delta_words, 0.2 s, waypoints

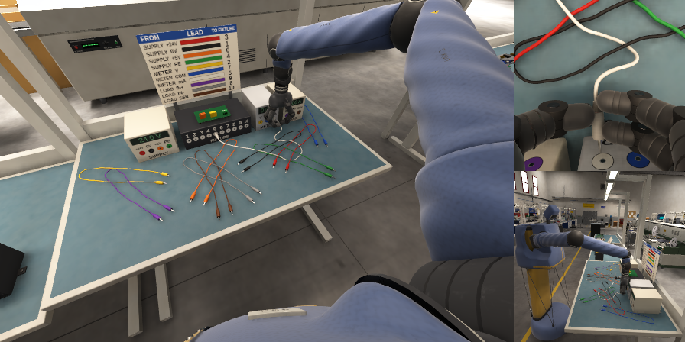R 110 595 844, 2 100 -2, -96 1 -27, 4, tips 0 -16 159, 15 7 160, -15 14 159. Base. Head -15 48. Camera 645, 0 75 67, 100 0 0

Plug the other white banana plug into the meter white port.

R left 3 down 1 away 5 tipnear 2 ccw 1 tipright 1 close 4t500518487i500482487m500492497 B500500500
